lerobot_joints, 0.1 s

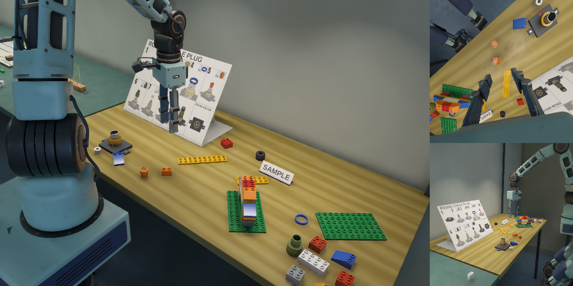R joints -43 22 -37 113 18 50 23, 450 92 173, 0 1 -100, 45 89 1, 54. Torso joints 333. Base. Camera -255 -509 661, 73 45 -52, 56 -83 6
{"j1.pos": -43.3, "j2.pos": 21.9, "j3.pos": -37.2, "j4.pos": 113.3, "j5.pos": 17.8, "j6.pos": 50.3, "j7.pos": 23.1, "grip.pos": 39, "t1.pos": 333.2, "forward.pos": 0.0, "left.pos": 0.0, "turn_left.pos": 0.0}

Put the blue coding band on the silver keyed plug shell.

{"j1.pos": -38.7, "j2.pos": 21.7, "j3.pos": -40.1, "j4.pos": 113.3, "j5.pos": 18.0, "j6.pos": 51.4, "j7.pos": 15.7, "grip.pos": 39, "t1.pos": 332.7, "forward.pos": 0.0, "left.pos": 0.0, "turn_left.pos": 0.0}
